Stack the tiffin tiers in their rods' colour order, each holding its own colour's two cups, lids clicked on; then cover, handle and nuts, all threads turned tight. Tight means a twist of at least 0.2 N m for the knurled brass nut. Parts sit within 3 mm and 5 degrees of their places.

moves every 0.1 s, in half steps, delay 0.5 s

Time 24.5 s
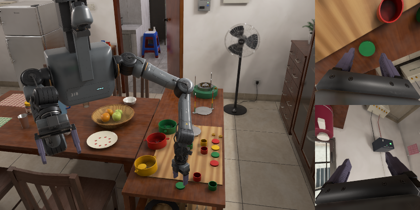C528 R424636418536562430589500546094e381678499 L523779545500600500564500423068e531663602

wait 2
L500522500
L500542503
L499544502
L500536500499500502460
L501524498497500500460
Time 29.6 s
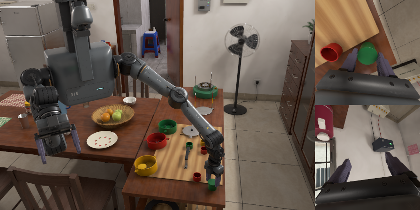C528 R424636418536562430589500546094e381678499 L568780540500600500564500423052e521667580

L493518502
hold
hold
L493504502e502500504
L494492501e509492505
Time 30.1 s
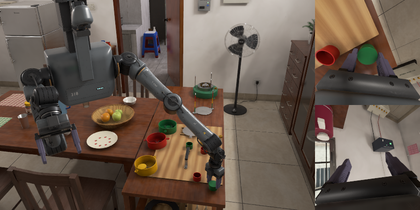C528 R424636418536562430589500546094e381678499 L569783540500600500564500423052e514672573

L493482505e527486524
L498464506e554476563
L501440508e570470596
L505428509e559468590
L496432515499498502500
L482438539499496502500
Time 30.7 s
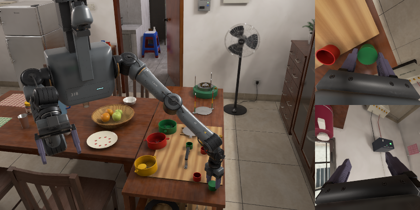C528 R424636418536562430589500546094e381678499 L568782540500600500564500423052e514672573

L471448569500492503500
L462470590500490503500
L456490595499488502500
L453502598499486502500
L456502598502486501500
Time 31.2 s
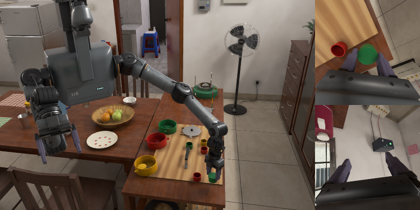C528 R424636418536562431589500546094e381678499 L568768542501600500564500423052e528664594

L456502598502488501500
L456502598499488502500
L456504598499488502500
L457504596500488500500
L457502596500486500500
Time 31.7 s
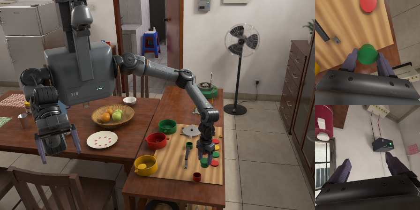C528 R424636418536562431589500546094e381678499 L558761566500600500572500430052e534656626

L456502598499486502500
L458502599499488502500
L459502597500488500500
L457502596500488500500
L457502596500486500500
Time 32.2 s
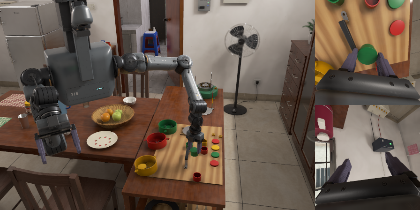C528 R424636418536562431589500546094e381678499 L546761592500600500579500439052e532641645

L459502597500486500500
L459502597502488501500
L456502598502488501500
L456502598500488500500
L458502599500488500500
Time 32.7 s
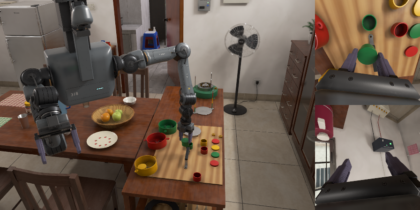C528 R424636418536562431589500546094e381678499 L534762619500600500586500449052e530625653

L457502596500488500500
L457502596500486500500
L459502597500486500500
L457502596500488500500
L459502590500488500500
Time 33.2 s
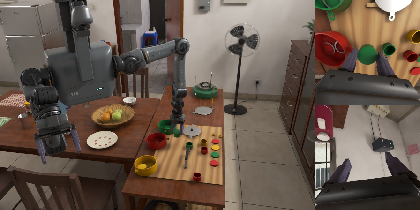C528 R424636418536562431589500546094e381678499 L523762646500600500592500461052e528617655

L468502569500490500500
L480502548500494500500
L491500524
L498500506
hold
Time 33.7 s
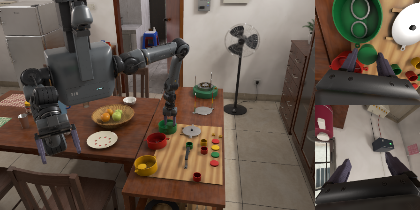C528 R424636418536562431589500546094e381678499 L511763673500600500596500472052e528621656

hold
L500504500
L500520500
L500538500
L498550499
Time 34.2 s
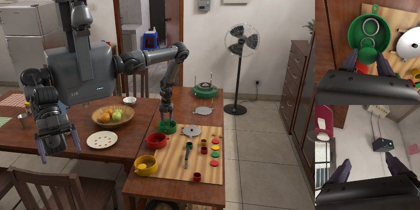C528 R424636418536562431589500546094e381678499 L506763684500600500597500477052e528627657

L499554502
L499546502
L500534500
L500524500
L500518500
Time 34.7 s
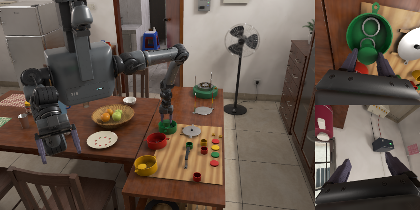C528 R424636418536562430589500546094e381678499 L506767684500600500597500477052e528631657

hold
hold
hold
hold
L500502500500500500512
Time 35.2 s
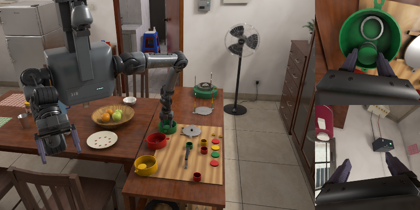C528 R424636418536562430589500546094e381678499 L506779684500600500597500477052e526641658

hold
hold
hold
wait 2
L500486500
L500462500
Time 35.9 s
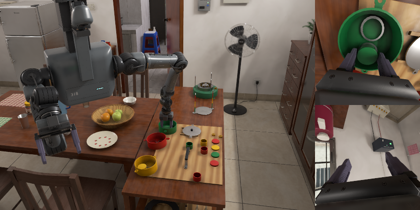C528 R424636418536562430589500546094e381678499 L506780684500600500597500477064e526642658

L507452498500500500504
L512458491
L525474474500496500500
L547492453500492500500
L567502438500490500500
L576504430500490500500
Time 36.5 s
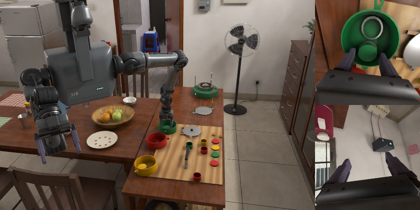C528 R424636418536562430589500546094e381678499 L506775684500600500597500477064e527639657

L577504428500490500500
L577504428500488500500
L577504428500488500500
L578504427500488500500
L577504425500488500500
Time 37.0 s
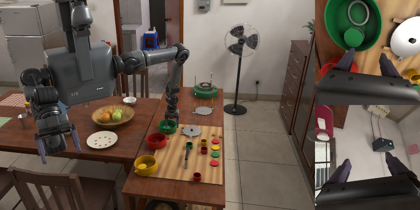C528 R424636418536562430589500546094e381678499 L518770673500600500599500483068e528628656

L578504427500490500500
L578504427500490500500
L577504428500488500500
L578504427500488500500
L578504427500490500500
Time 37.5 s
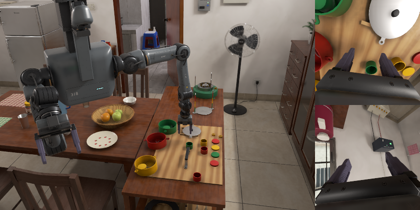C528 R424636418536562430589500546094e381678499 L539772653500600500600500494068e529626655

L578504427500490500500
L577504428501488498500
L573504430501488498500e511558447
L569504432500490500500
L558508446500492500500
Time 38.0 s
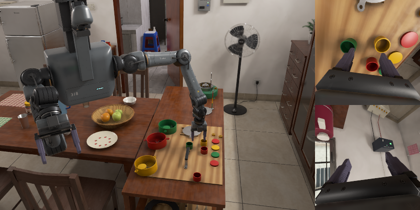C528 R424636418536562430589500546094e381678499 L561773633500600500600500505068e530635652

L532520472
L511520489
L504510498
hold
hold
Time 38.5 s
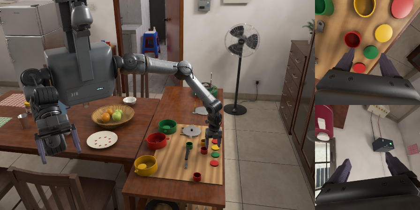C528 R424636418536562430589500546094e381678498 L581774614499600500599501515068e532650639

hold
hold
L499522502500488500500
L500544503498476499500
L497548500498480499500
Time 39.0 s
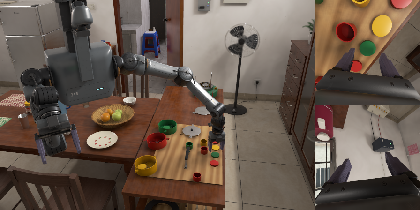C528 R424636418536562430589500546094e381678499 L584777611499600500599500516068e532657632

L500538500500490500460
L501522498501498498460
L501512498500500500460
L500506503500500500460
L500502500500500500460
L500502500500500500490
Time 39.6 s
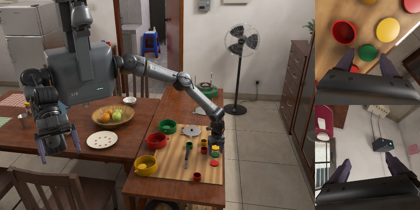C528 R424636418536562430589500546094e381678499 L583785612500600500596500528068e531663628

L500502500500500500490
L500502500501500498490
hold
hold
hold
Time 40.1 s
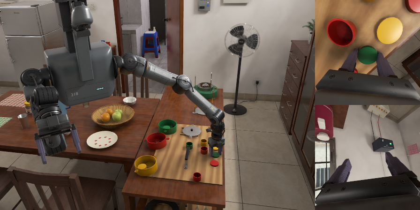C528 R424636418536562430589500546094e381678499 L584787611500600500596500529052e529667625

hold
L498476499
L496450502500502500500
L483434515500506500500
L460436525499512502500
L432454538499524502500
L413474546499534502500
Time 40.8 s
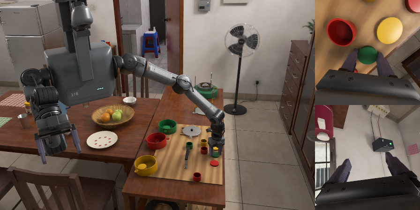C528 R424636418536562430589500546094e381678499 L584787611500600500596500529052e529667625

L402484550500536500500
L402486550500536500500
L405488550499536502500
L412490547500534503500
L430498537500526503500
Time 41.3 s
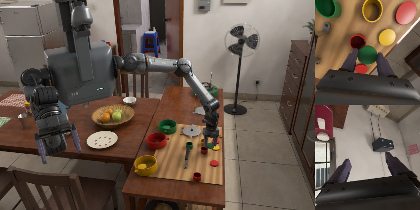C528 R424636418536562431589500546094e381678499 L573772618501600500599499515052e532647643

L456506524500516500500
L479516511500508500500
L493522502
L500516500
L500504500
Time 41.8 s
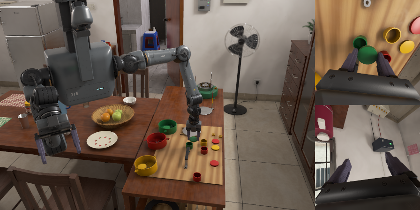C528 R424636418536562431589500546094e381678499 L548769631500600500598500482052e530630653

hold
hold
L503516500
L502532501
L499532502
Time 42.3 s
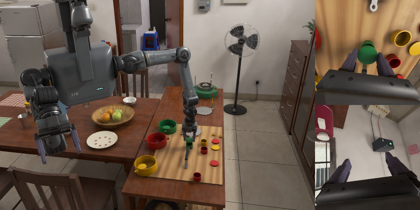C528 R424636418536562430589500546094e381678499 L543772634500600500597500477052e530631653

L499526502
L500520500
L500518500
L500518500
L500518500
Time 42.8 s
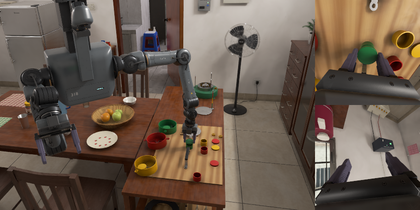C528 R424636418536562430589500546094e381678499 L544777634500600500597500477052e530634652

L500518500
hold
hold
L500494500
L499474502
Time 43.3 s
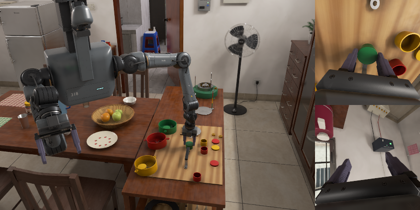C528 R424636418536562430589500546094e381678499 L544781634499600500597501477052e530639651

L495460509500500500500
L493458522
L477468545
L462476567
L456478582
L456478588e490468515
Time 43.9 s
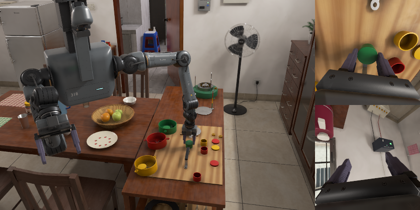C528 R424636418536562430589500546094e381678498 L543777634500600500597500477052e530636652

L455478589e491472511
L455478587e494482508
L452478590e496488505
L455478587
L453480588
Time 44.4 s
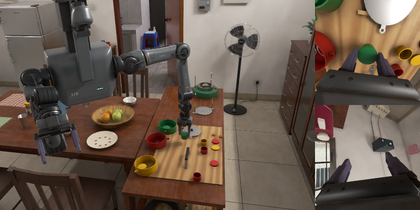C528 R424636418536562431589500546094e381678499 L535769650500600500597500477052e529625654

L453478588
L453478588
L456480585
L463488573
L472502555
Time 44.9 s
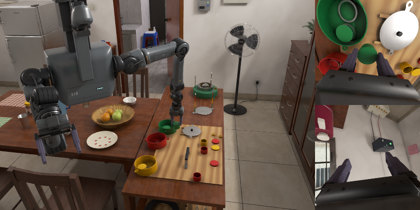C528 R424636418536562431589500546094e381678499 L523763675500600500597500477052e527620656

L482520532
L492530514
L498520503
L500506500
hold
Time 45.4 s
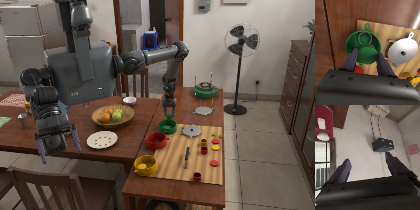C528 R424636418536562431589500546094e381678499 L511759697500600500597500477052e527625657

hold
L500520500
L501540498
L500554497
L500554500
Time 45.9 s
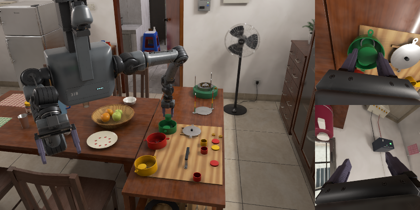C528 R424636418536562430589500546094e381678499 L510763700500600500597500477052e527633658

L500544500
L500534500
L502524501
L500518500
L500510500
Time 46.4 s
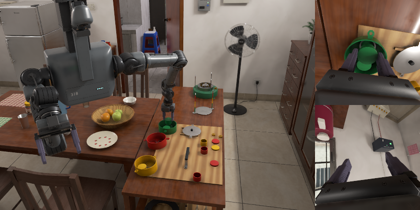C528 R424636418536562430589500546094e381678499 L510772699499600500597500477052e526640659

hold
hold
L500500500
hold
hold
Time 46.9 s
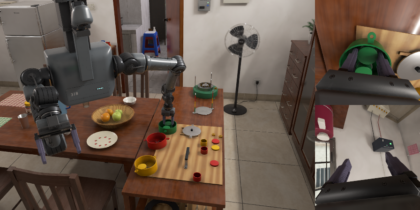C528 R424636418536562430589500546094e381678499 L510780699500600500597500477052e524648659

hold
L500500500500500500512
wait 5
L500492500
L500468500
L502452497500500500504
L510458490500502500500
